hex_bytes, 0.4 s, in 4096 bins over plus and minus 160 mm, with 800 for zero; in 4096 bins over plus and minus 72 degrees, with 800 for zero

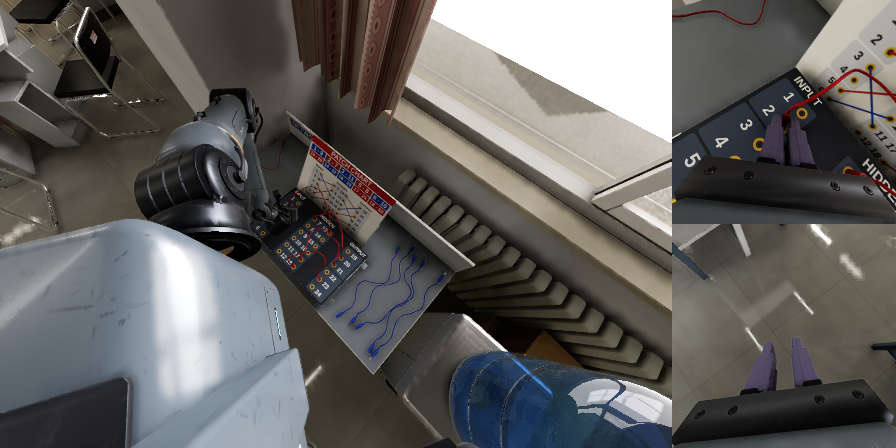R -430 926 -144, -51 86 -9, -29 -7 96, 24. L -198 867 415, 0 76 65, 100 0 0, 10. Base. Head 74 69. Camera 1746, 0 93 36, 100 0 0

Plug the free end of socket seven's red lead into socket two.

800800800800800800BF37AB80586C7FF752808FF7800800800800800
